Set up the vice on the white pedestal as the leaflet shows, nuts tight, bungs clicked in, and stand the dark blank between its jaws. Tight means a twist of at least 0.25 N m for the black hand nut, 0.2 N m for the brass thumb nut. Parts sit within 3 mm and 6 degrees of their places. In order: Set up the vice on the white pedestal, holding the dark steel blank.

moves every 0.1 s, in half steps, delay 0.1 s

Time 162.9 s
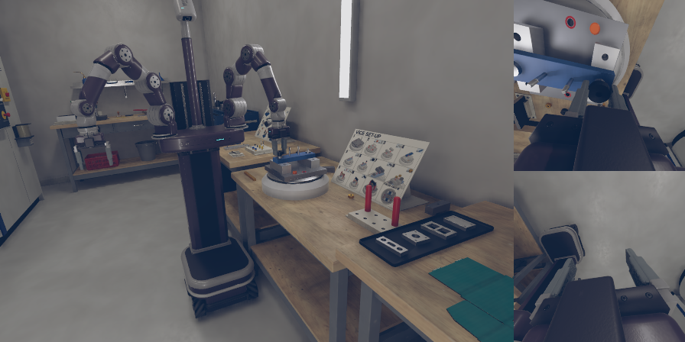C518 R336575532500600501407501464094e362468573 L526588589501600500405501470038e500472614

L500498504499620503500
L500498506501620502500
L500498506501620502500
L502498506501620502500
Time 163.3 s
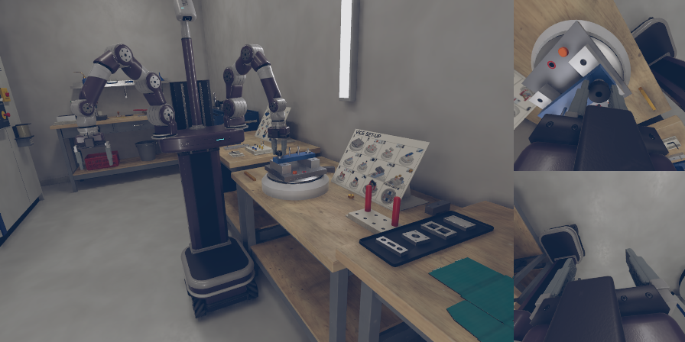C518 R336575532501600501407501464094e362468573 L526589589501600500417501556038e500472614

L502498506501620502500
L502498506501620502500
L504498505501620502500
L503498503500620500500
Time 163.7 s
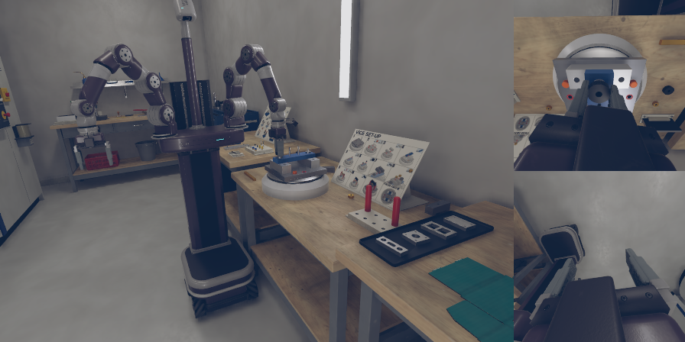C518 R336575532501600501407501464094e362468573 L526589589500600500492500600038e500472614

L503498503500610500500
L503498503500570500500
L503498503500526500500
hold
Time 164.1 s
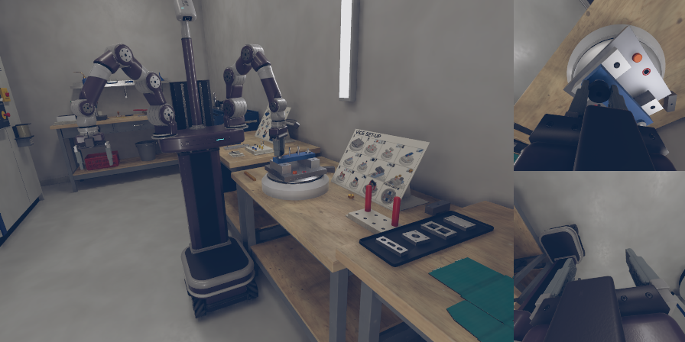C518 R336575532500600501407501464094e362468573 L526589590500600500554500584038e500472614

hold
L503498503500498500510
hold
hold
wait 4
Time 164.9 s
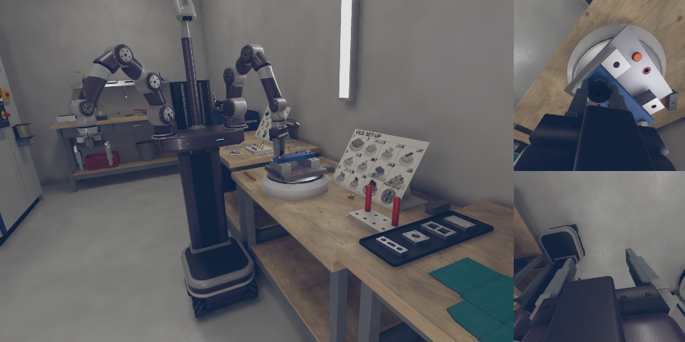C518 R336575532501600501407501464094e362468573 L526589590500600500554500584049e500472614

hold
L498500501500492500500
L498500501500450500500
L501498502500406500500
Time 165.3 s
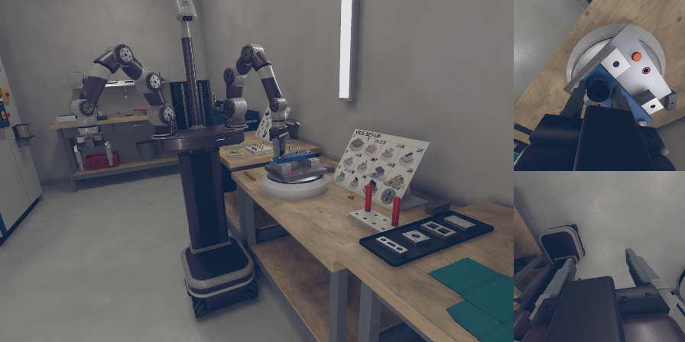C518 R336575532500600501407501464094e362468573 L526589590500600500552500585048e500472614

L501498502500384500500
L501500502502380499500
L501500502502380499500
L501498502502380499500
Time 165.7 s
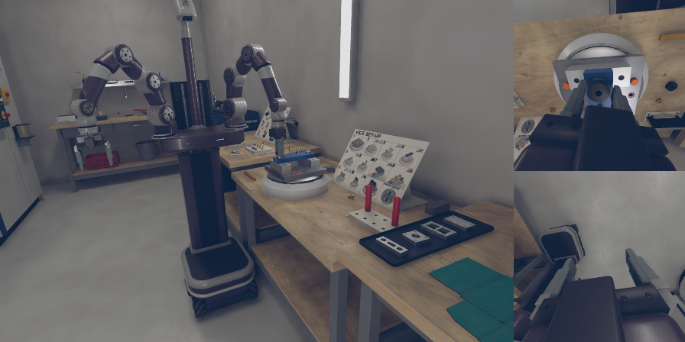C518 R336575532500600501407501464094e362468573 L526589590500600500476500597048e500472614

L499498503500378500500
L499500503500380500500
L501500502500380500500
L501498502502380499500
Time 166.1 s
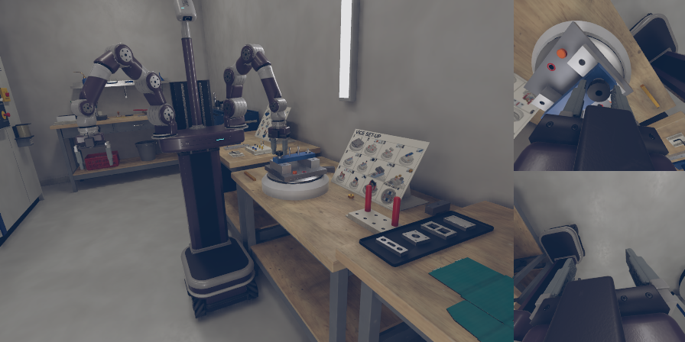C518 R336575532500600501407501464094e362468573 L526589590500600500409500542048e500472614

L501498502502380499500
L500500500500378500500
L500500500500380500500
L499498503500380500500
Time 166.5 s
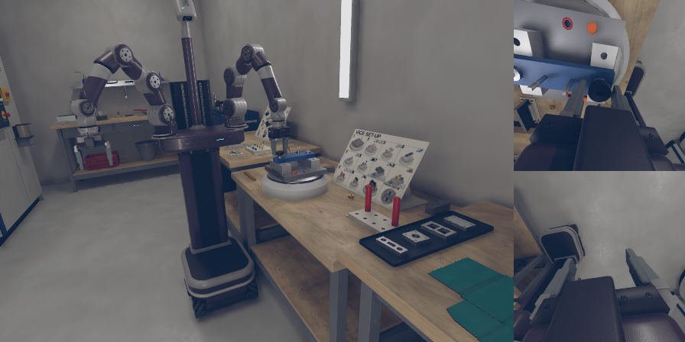C518 R336575532500600501407501464094e362468573 L527589590500600500411500455048e500472614

L499498503500380500500
L501498502500380500500
L501500502500380500500
L501500502500378500500
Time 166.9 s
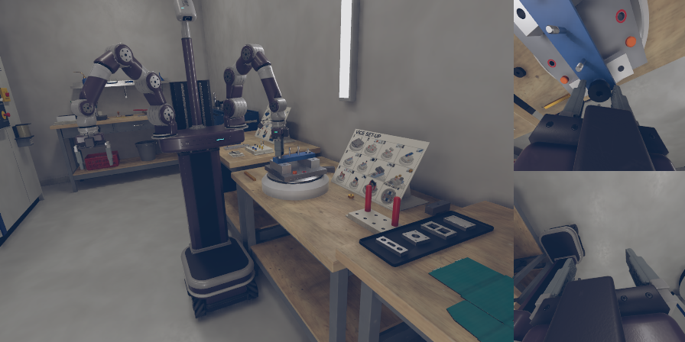C518 R336575532500600501407501464094e362468573 L526588590500600500479500402048e500472614

L499500503500378500500
L499498503502380499500
L501498502502382499500
L500498500500388500460
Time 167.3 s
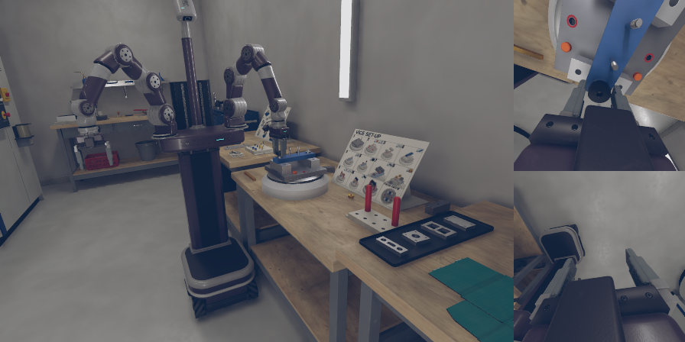C518 R336575532500600501407501464094e362468573 L526589590500600500564500423048e500472614

L501498502499430498460
L501500502499476498460
L501500502500496500500
L501500502500508500500
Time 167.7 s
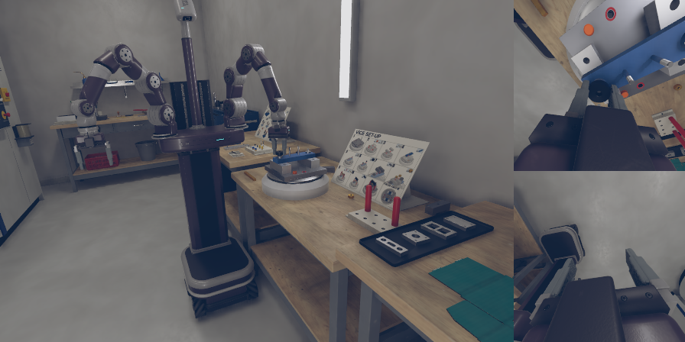C518 R336575532500600501407501464094e362468573 L526589590500600500594500467038e500472614

L501500502500550500500
L501500502498596501500
L501500502498616501500
L501500502498618501500
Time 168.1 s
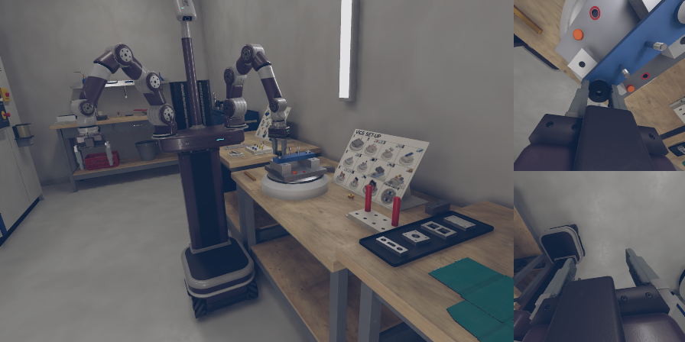C518 R336575532500600501407501464094e362468573 L526589590500600500577500436038e500472614

L499500503498620501500
L499500503498620501500
L499500503498620501500
L499500503498620501500
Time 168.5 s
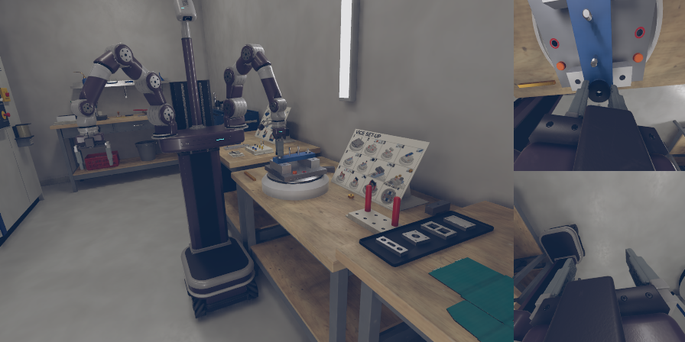C518 R336575532500600501407501464094e362468573 L527589589500600500498500400038e500472614

L499500503499622503500
L500500504499620503500
L500500504499620503500
L500500504499620503500
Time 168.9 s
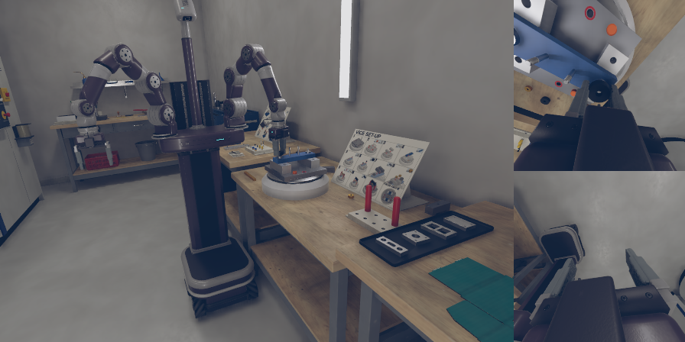C518 R336575532500600501407501464094e362468573 L526589589501600500421501439038e500472614

L500500504499620503500
L500500504499620503500
L500500504501620502500
L502500504501620502500
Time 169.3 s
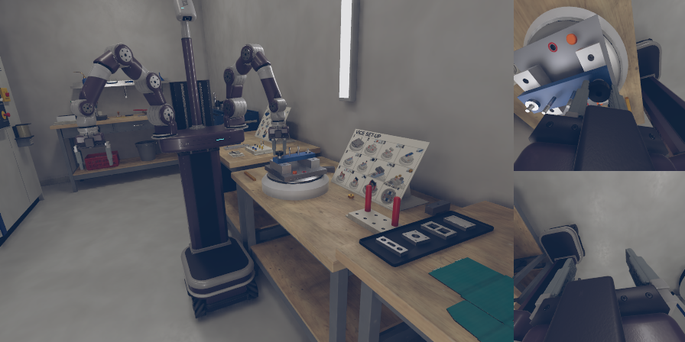C518 R336575532500600501407501464094e362468573 L526589589501600500403501524038e500472614

L502500504501620502500
L502500504501620502500
L502500504501620502500
L502500504501620502500
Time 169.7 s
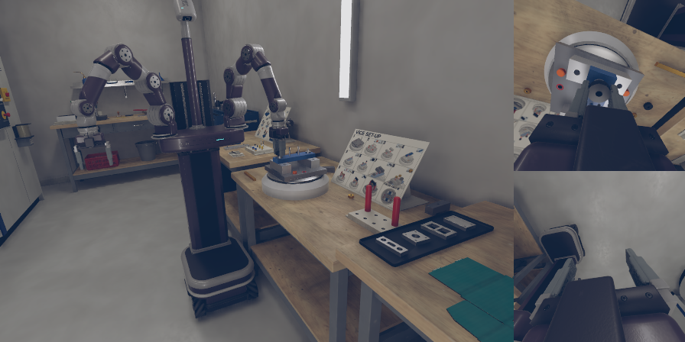C518 R336575532501600501407501464094e362468573 L526589589500600500458500591038e500472614

L502500504500620500500
L502500504500612500500
L502500504500570500500
L502498504500524500500
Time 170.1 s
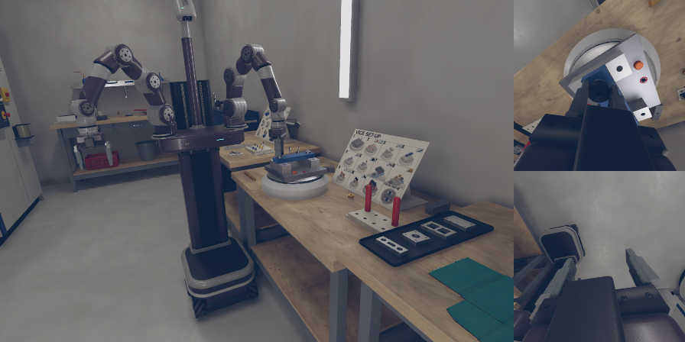C518 R336575532500600501407501464094e362468573 L526589589500600500543500590038e500472614

L502498504500504500500
hold
L502498504500500500510
hold
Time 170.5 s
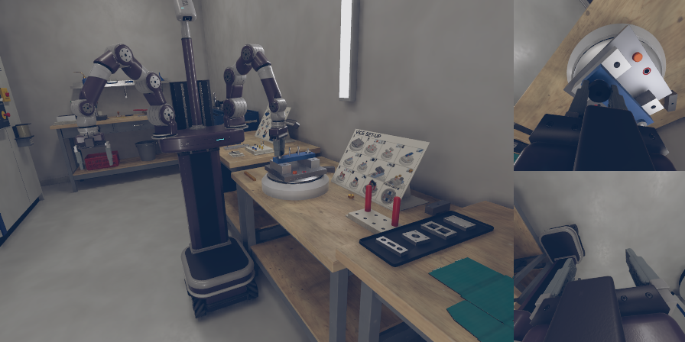C518 R336575532500600501407501464094e362468573 L526589590500600500553500585038e500472614

hold
hold
L500500500500490500500
L500500500500450500500
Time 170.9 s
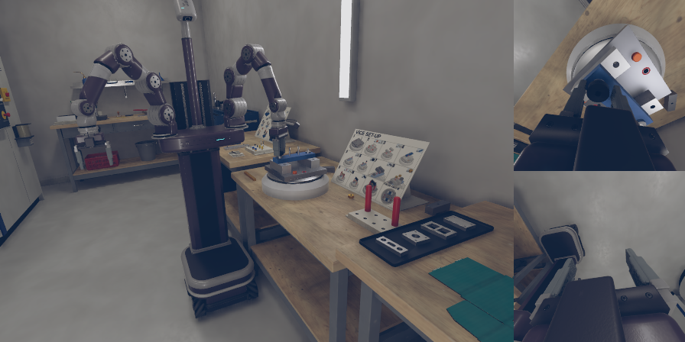C518 R336575532500600501407501464094e362468573 L526589590500600500553500585048e500472614

L501500502500406500500
L501498502500384500500
L501498502500380500500
L501498502502380499500
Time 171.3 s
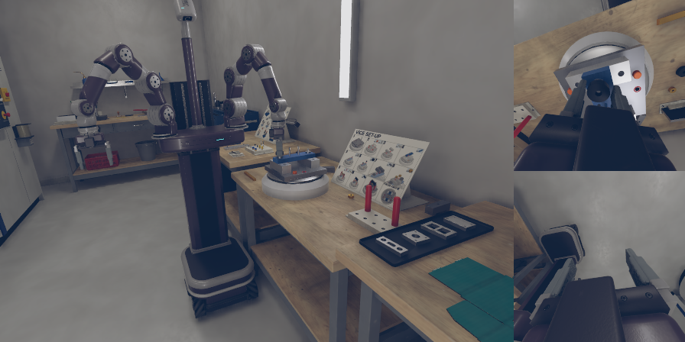C518 R336575532500600501407501464094e362468573 L526589590500600500497500600048e501472614

L501500502502380499500
L500500500500380500500
L499500503500380500500
L499498503500380500500
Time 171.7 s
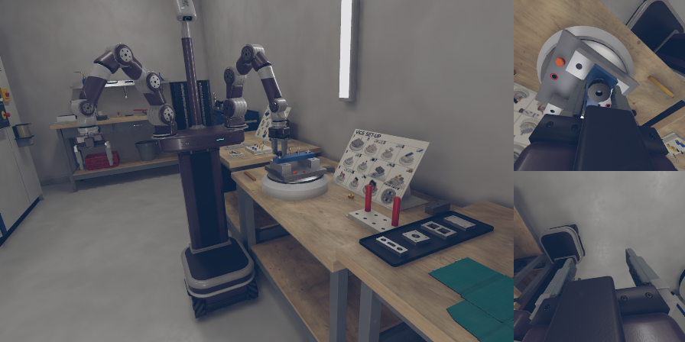C518 R336575532500600501407501464094e362468573 L527589590500600500420500560048e501472614

L501498502500380500500
L501498502500380500500
L501500502502378499500
L501500502500378500500
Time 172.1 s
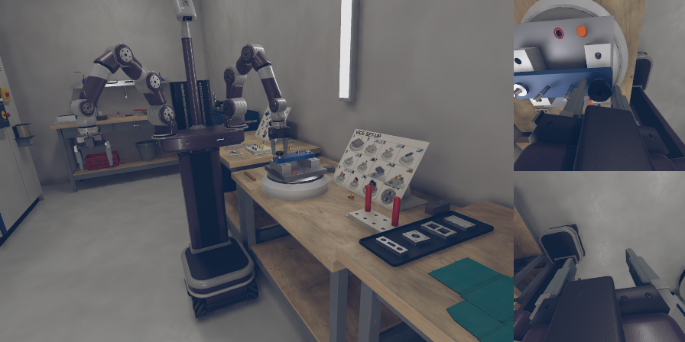C518 R336575532500600501407501464094e362468573 L526589590500600500403500475048e501472614

L500498500500380500500
L499498503500380500500
L499500503500380500500
L501500502500380500500
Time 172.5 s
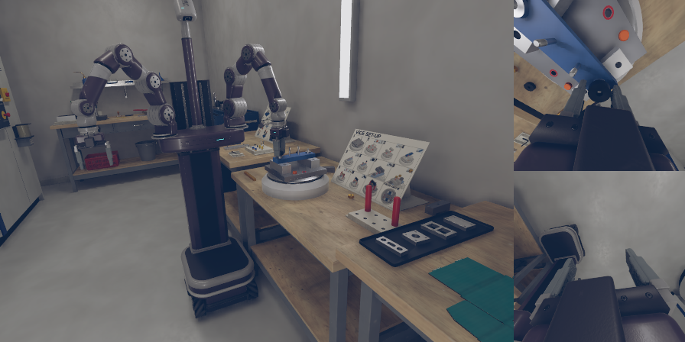C518 R336575532500600501407501464094e362468573 L526589590500600500460500408048e500472614

L501498502500380500500
L501498502500380500500
L500498500500380500500
L500500500500380500500
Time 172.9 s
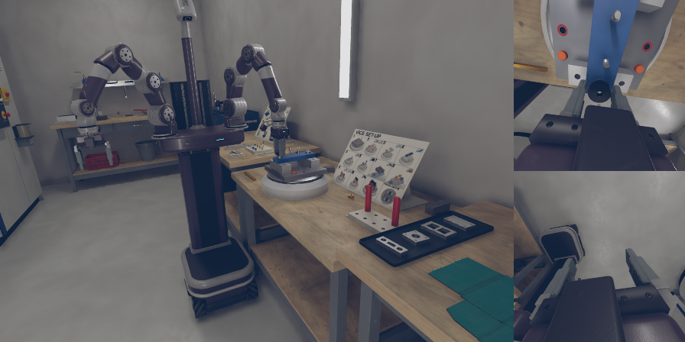C518 R336575532500600501407501464094e362468573 L526589590500600500546500411048e501472614

L499500503500386500460
L499498503500430500460
L501498502500476500460
L501498502500496500490
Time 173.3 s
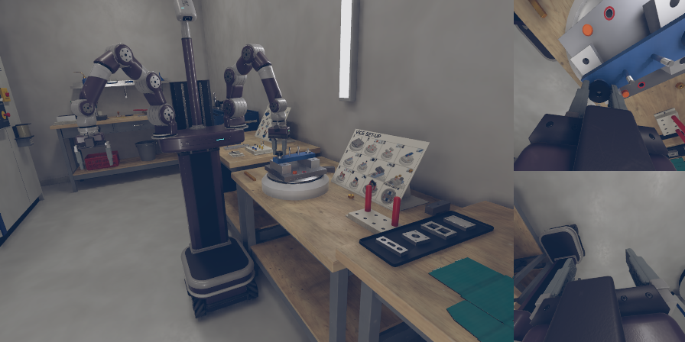C518 R336575532500600501407501464094e362468573 L526589590499600500594500467037e501472614

L501498502500508500490
L501498502500550500490
L501498502499596498500
L501498502500616500500
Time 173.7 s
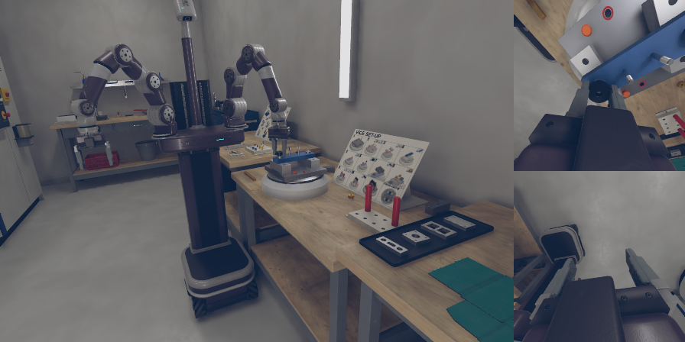C518 R336575532500600501407501464094e362468573 L526589590499600500589500455037e501472614

L501498502500620500500
L499498503498620501500
L499498503498622501500
L499498503498620501500
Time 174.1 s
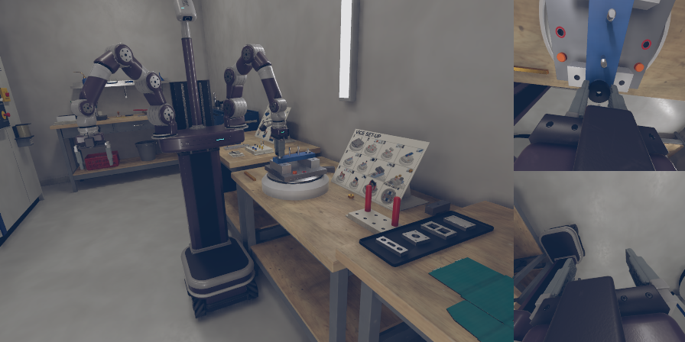C518 R336575532500600501407501464094e362468573 L527589589500600500521500402037e501472614

L499498503498620501500
L499498503498620501500
L500498504499622503500
L500498504499622503500
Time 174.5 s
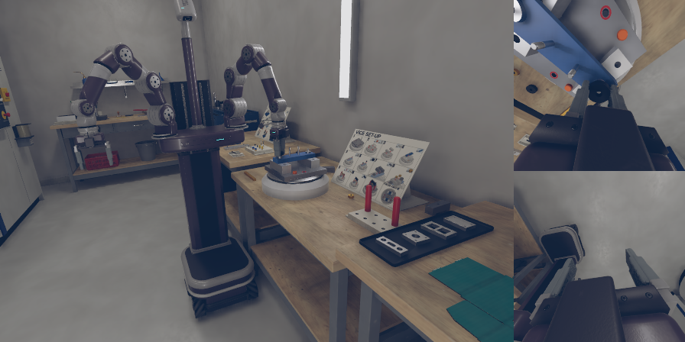C518 R336575532500600501407501464094e362468573 L527589589501600500437501422037e501472614

L500498504499620503500
L500498504499620503500
L500498504499622503500
L500498504499622503500
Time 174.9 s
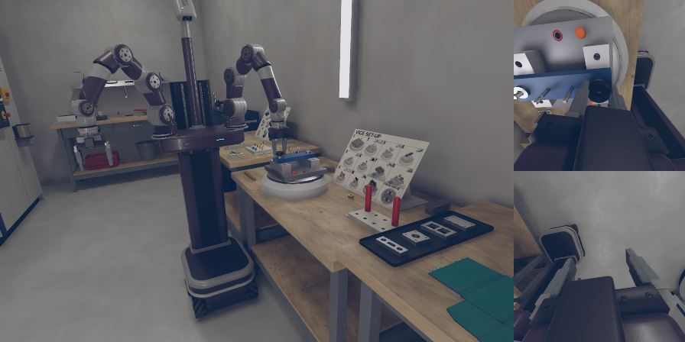C518 R336575532501600501407501464094e362468573 L526589589501600500400501501037e500472614

L502498504501620502500
L502498504501620502500
L502498504501620502500
L502498504501620502500
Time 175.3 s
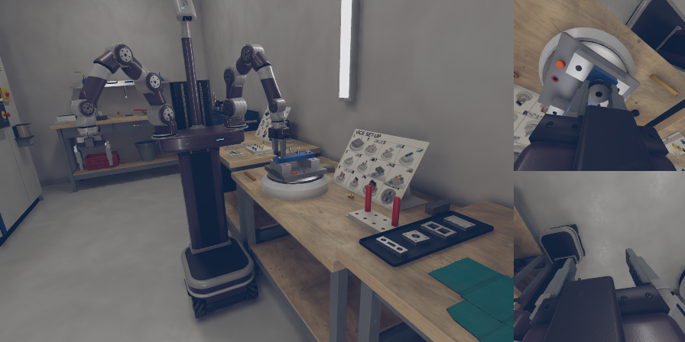C518 R336575532500600501407501464094e362468573 L526589589501600500439501579037e500472614

L502498504501620502500
L502498504501620502500
L502498504501612502500
L502498504503570501500
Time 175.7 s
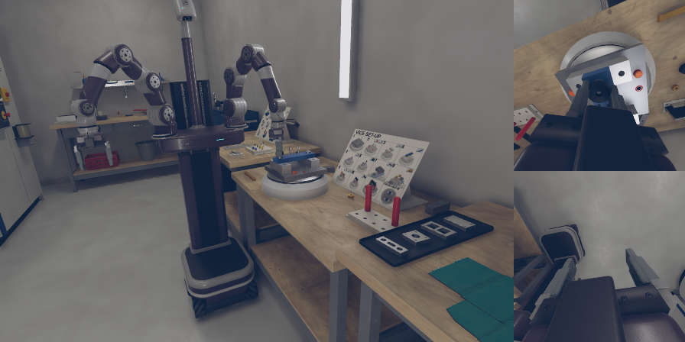C518 R336575532500600501407501464094e362468573 L526589589500600499524501597037e501472614

L503498503503526501500
hold
hold
L503498503500500500511
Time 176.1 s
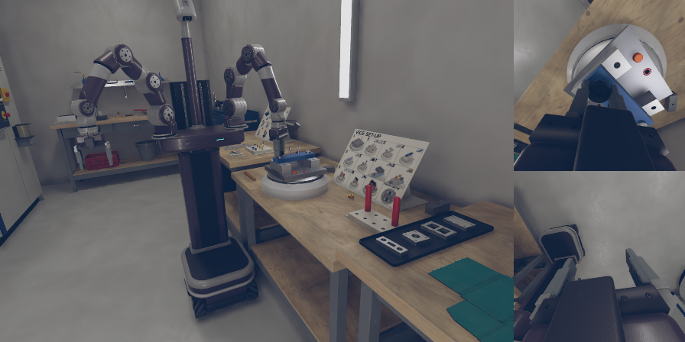C518 R336575532501600501407501464094e362468573 L526589590500600500553500585037e501472614

hold
hold
hold
L498498501502492499500
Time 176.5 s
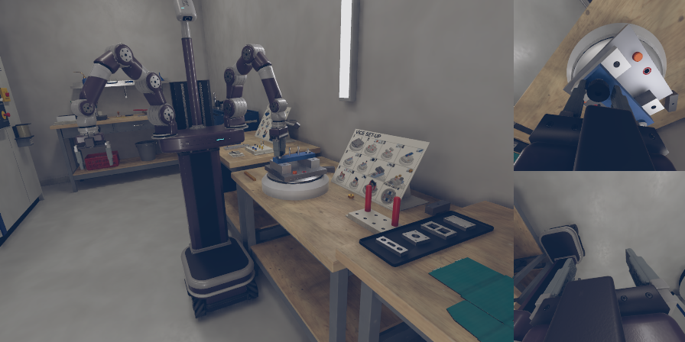C518 R336575532500600501407501464094e362468573 L527589590500600499553501585048e501472614

L498498501502450499500
L499500503500404500500
L501500502500382500500
L501498502500380500500
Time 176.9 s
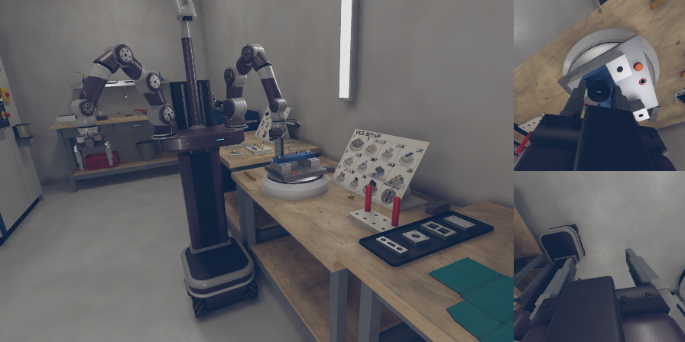C518 R336575532500600501407501464094e362468573 L526589590500600500520500598048e501472614

L501498502500380500500
L501500502502380499500
L501500502502380499500
L501498502500380500500
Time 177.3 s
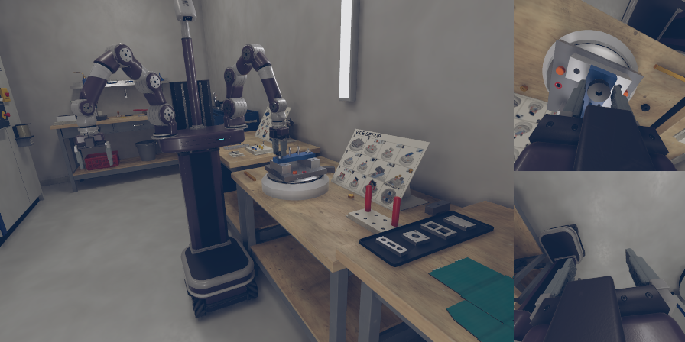C518 R336575532500600501407501464094e362468573 L527589590500600500436500576048e501472614

L499498503500380500500
L499498503500378500500
L501500502500378500500
L501500502500380500500
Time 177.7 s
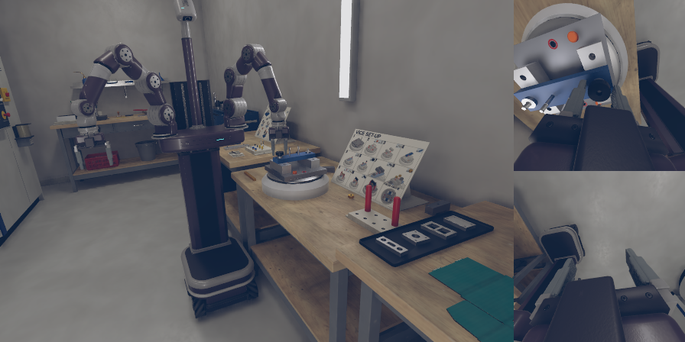C518 R336575532500600501407501464094e362468573 L526589590500600500400500497048e501472614

L500498500500380500500
L498498501500380500500
L499500503500380500500
L501500502500380500500
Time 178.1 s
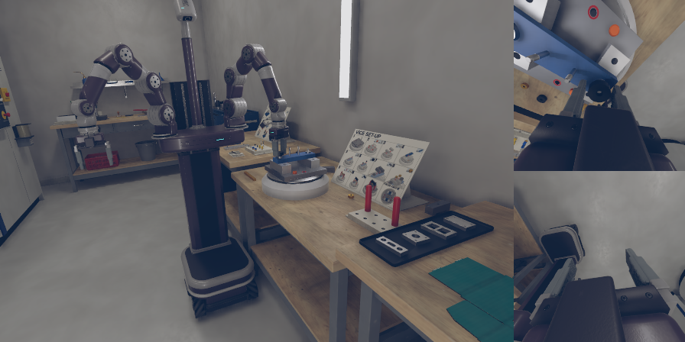C518 R336575532500600501407501464094e362468573 L526589590500600500440500420048e501472614

L501498502500378500500
L501498502500378500500
L501498502500378500500
L501500502500380500500
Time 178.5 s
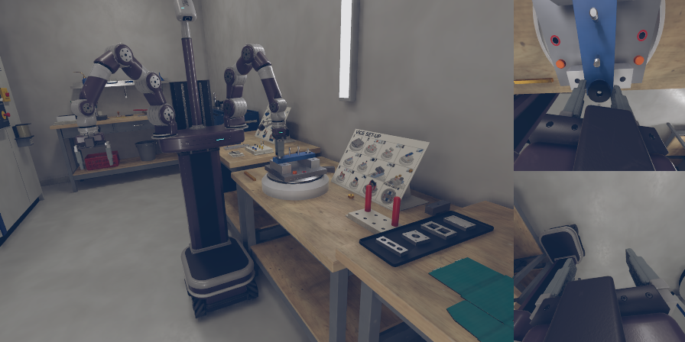C518 R336575532500600501407501464094e362468573 L526589590500600500526500403048e501472614

L499500503500382500500
L499498503500380500500
L501498502500380500500
L500498500502380499500
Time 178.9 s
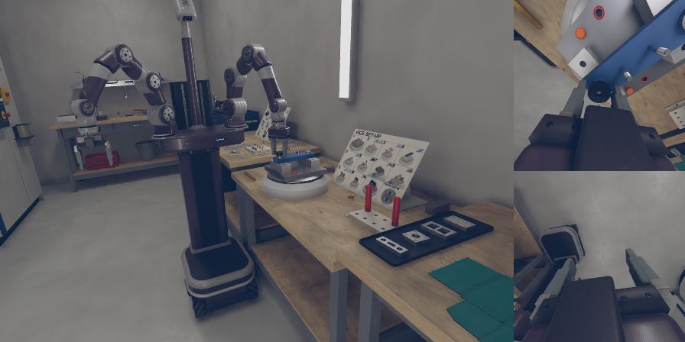C518 R336575532500600501407501464094e362468573 L526589590500600500592500460048e501472614

L500500500502380499500
L501500502500388500460
L501500502499430498460
L501498502499476498462
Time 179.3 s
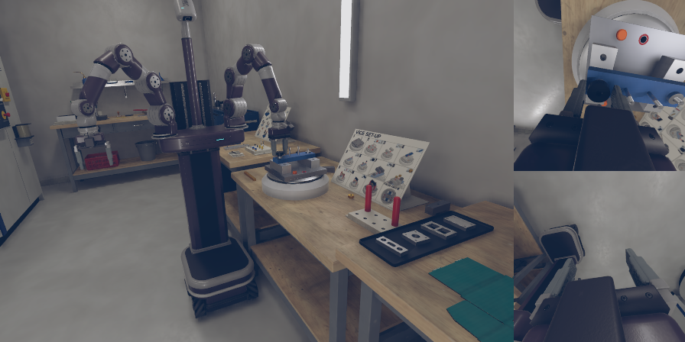C518 R336575532500600501407501464094e362468573 L526589590499600500589500545038e501472614

hold
L501498502500510500500
L501498502500550500500
L501498502500596500500
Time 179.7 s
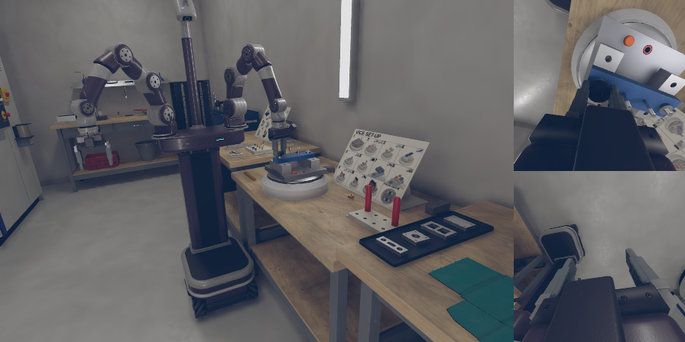C518 R336575532500600501407501464094e362468573 L526589590500600500585500553037e501472614

L501498502500616500500
L501498502498620501500
L501498502498620501500
L501498502498620501500
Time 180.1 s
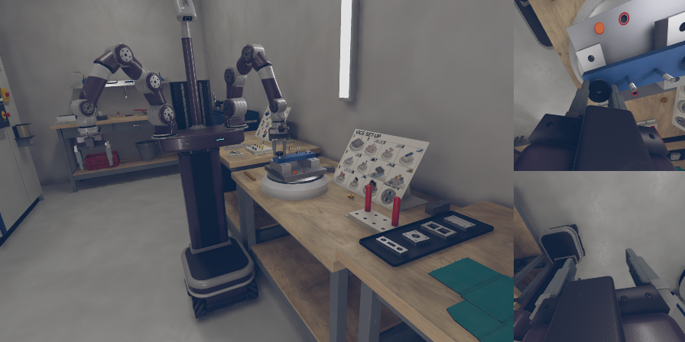C518 R336575532500600501407501464094e362468573 L526589590500600500597500477037e501472613

L501498502498620501500
L501498502498622501500
L501498502499620503500
L499498503499620503500
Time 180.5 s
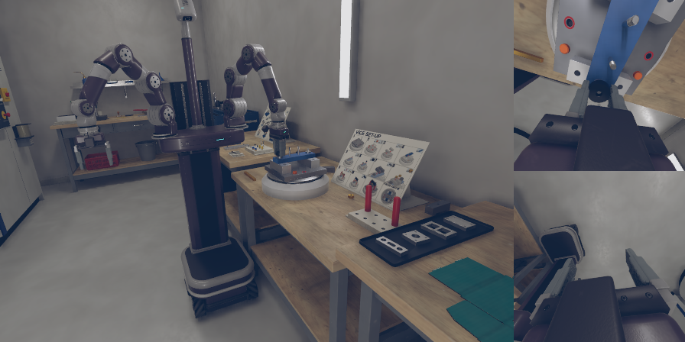C518 R336575532500600501407501464094e362468573 L526589589501600500542500409037e501472613

L499498503499620503500
L500498504499620503500
L500498504499620503500
L500498504501620502500
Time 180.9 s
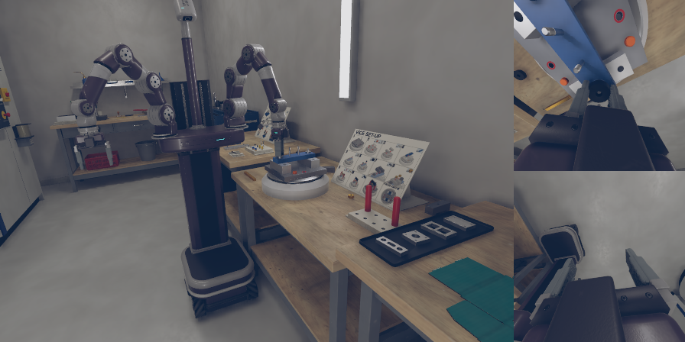C518 R336575532500600501407501464094e362468573 L526589589500600500456500410037e501472614

L500498504501620502500
L500498504499620503500
L500498504499622503500
L500498504501614502500
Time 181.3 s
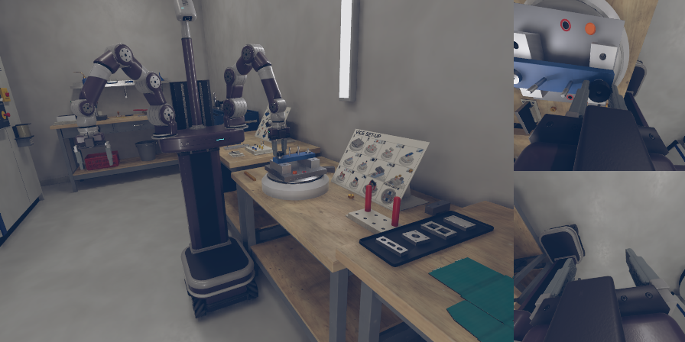C518 R336575532500600501407501464094e362468573 L526589589501600500402501478037e501472613

L502498504501570502500
L502498504501526502500
hold
hold
